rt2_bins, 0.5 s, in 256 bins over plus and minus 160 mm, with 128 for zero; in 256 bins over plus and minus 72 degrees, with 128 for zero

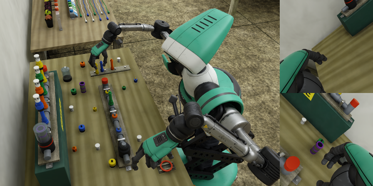R 509 -369 124, 3 2 -100, 98 22 4, 34, tips 15 22 125, 24 72 125, 6 72 125, -10 40 66, -21 39 60. L 443 399 273, 0 0 -100, -100 0 0, 96, tips 15 12 123, 24 -105 124, 6 -106 125, -10 -40 66, -21 -39 59. Base. Camera 612 865 1001, -19 -72 -67, -96 27 -1

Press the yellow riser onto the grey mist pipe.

0 131 111 128 128 128 164 163 128 128 128 128 128 128 128 128 128 128 128 128 128 128 128 128 128 128 128 128 128 0 128 128 128 128 128 128 128 128 128 128 128 128 128 128 128 128 128 128
